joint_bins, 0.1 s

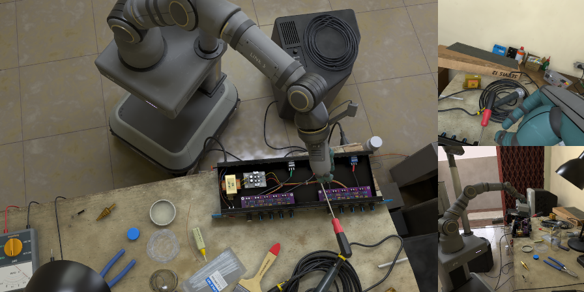R joints -100 41 -25 56 -7 47 75, 141 636 913, -19 41 -89, 91 41 0, 0, tips 14 30 104, 14 49 105, 6 37 62. Torso joints 368. Camera 464 552 1806, -25 -17 -95, -56 83 0

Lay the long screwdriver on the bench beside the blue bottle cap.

128 128 128 128 128 128 128 40 126 127 128 129 128 128 128 128 128 128
